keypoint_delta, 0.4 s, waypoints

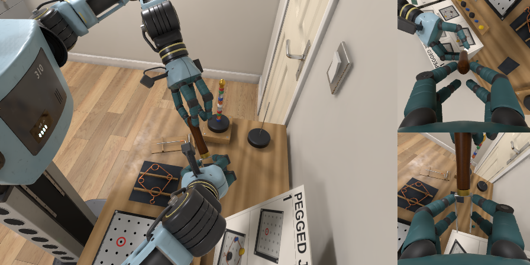R 27 475 302, 14 61 78, 92 -37 12, 24, tips 19 -20 130, 19 20 130, -19 20 130, -19 -20 130. L 2 400 388, 37 70 -61, -37 71 60, 18, tips 19 16 131, 19 -18 131, -19 -13 129, -19 12 130. Base. Camera 699, 0 76 65, 100 -1 0

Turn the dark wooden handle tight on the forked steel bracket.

R500500500514494502486505499t500527488i499459475m499459474r499541474 L500501501496502502502496498t500502500i500497500m500498500r500502500 B500500500
